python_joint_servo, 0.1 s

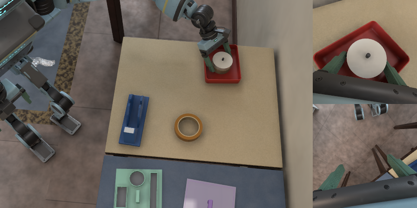R joints 150 34 -80 123 -58 98 -87, 348 -112 237, 0 0 -100, 0 100 0, 110. L joints 113 62 -87 53 -74 45 -27, 691 582 22, 64 -11 -76, -19 -98 -1, 91. Torso joints 316. Base. Camera 937 -154 1159, -26 34 -90, 78 63 1
right.servo_j([2.610, 0.596, -1.389, 2.140, -1.005, 1.715, -1.519])
right.gripper.move(0.110)
left.servo_j([1.974, 1.075, -1.512, 0.929, -1.287, 0.789, -0.476])
left.gripper.move(0.091)
torso.move(0.316)
base.move(0.000, 0.000, 0.000)

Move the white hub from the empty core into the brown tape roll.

left.servo_j([1.975, 1.072, -1.512, 0.924, -1.286, 0.794, -0.478])
